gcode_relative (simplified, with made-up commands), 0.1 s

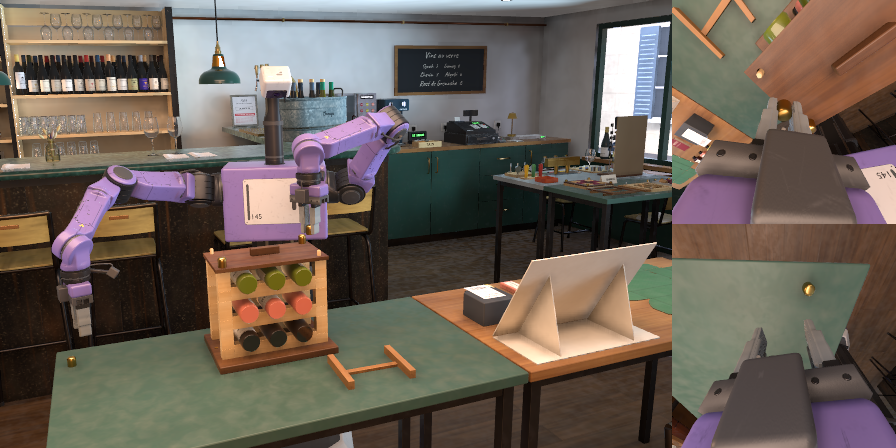R 592 -473 919, 1 1 -100, -86 -51 -1, 56. L 460 110 1127, -2 0 -100, -54 -84 1, 21. Base. Camera 2091 111 1507, -97 4 -22, 5 100 -2

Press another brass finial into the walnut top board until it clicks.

T1 G91 G1 X-4.6 Y-8.3 Z-4.3 A-0.1 B0.1 C-0.4 S55.6
T2 G91 G1 X5.9 Y3.1 Z-4.0 A-0.2 B-0.1 C0.2 S0.0
